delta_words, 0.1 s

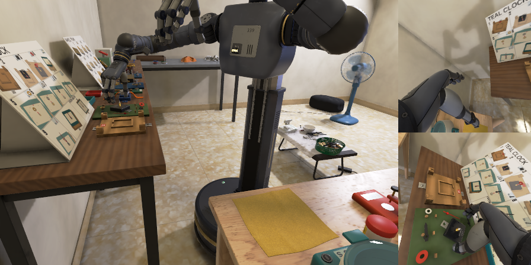R -310 243 886, 0 100 0, -35 0 -94, 74, tips 15 2 125, 24 91 125, 6 91 125, -10 40 66, -22 39 60. L -35 13 525, 0 100 0, 69 0 72, 96, tips 15 12 123, 21 -106 124, 4 -106 125, -13 -107 122, -28 -104 102. Base. Camera 1166, 1 40 92, 100 -2 0

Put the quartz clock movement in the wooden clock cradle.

R down 18 open 1t500499500i500500500m500500500r500500500l500500500 L right 0 B500500500
